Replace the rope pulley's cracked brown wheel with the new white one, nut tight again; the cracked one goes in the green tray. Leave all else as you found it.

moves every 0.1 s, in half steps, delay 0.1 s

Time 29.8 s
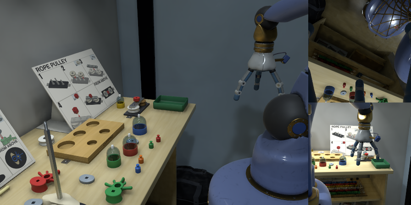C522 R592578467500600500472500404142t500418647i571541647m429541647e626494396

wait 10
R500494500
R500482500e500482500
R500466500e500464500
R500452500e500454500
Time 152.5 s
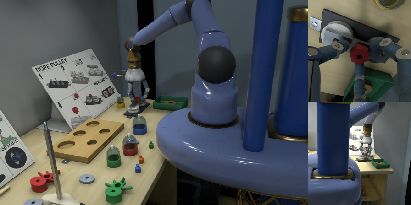C522 R480608544500600500528500596039t500473647i524513647m476514647e548508518

R500502500501392498500
R500500500500392500500
R500500500500390500500
R500500500500390500500
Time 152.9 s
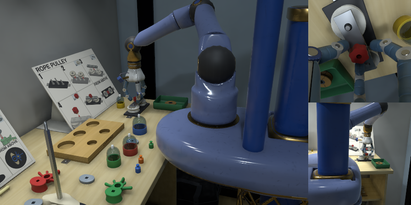C522 R480608544500600500452500588039t500473647i524513647m476514647e551513520

R500500500501390498500
R500500500501392498500
R501500498501392498500
R500500500500392500500
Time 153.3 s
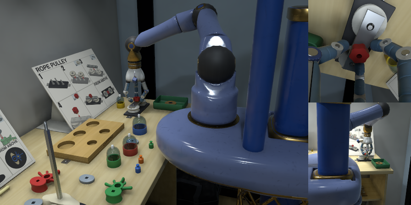C522 R480608544500600501404500527039t500473647i524513647m476514647e554517522

R500500500500390500500e504506501
R500500500501390498500
R499500497501390498500e496496499
R500500500501390498500e496496499
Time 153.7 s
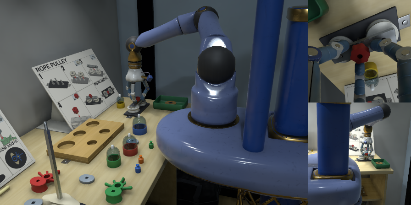C522 R480608544499600500413500451039t500473647i524513647m476514647e554519522

R500498500500390500500
R500498500500390500500e498498499
R500500500500390500500
R498500499501390498500
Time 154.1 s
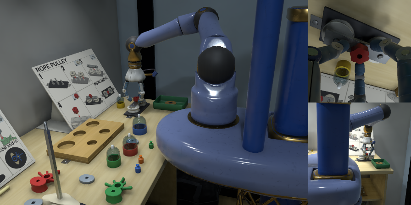C522 R480608544499600500474500404039t500473647i524513647m476514647e554519522

R500500500501398498500t500504500i497498500m503498500e496494499
R500500500500434500500t500506500i495497500m508495500
R500498500500474500500t500506500i495497500m505497500
Rt500506500i495497500m505497500
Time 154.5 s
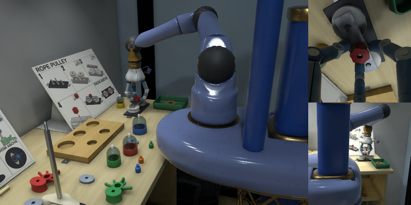C522 R480608544500600499532500405031t500477647i521512647m480512647e554519522

Rt500505500i494497500m504498500
R500500500t500508496i490495495m510494495
Rt500514492i481490489m519489489
Rt500518490i477487485m523486485
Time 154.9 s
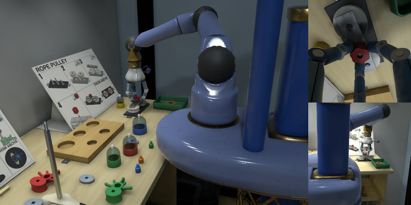C522 R480608544500600499532500405025t500480647i518510647m483510647e554519522

Rm523486485
R500498500500508500500t500518491i477487485m523486485
R500498500500546500500
R500498500500588500500e490474491
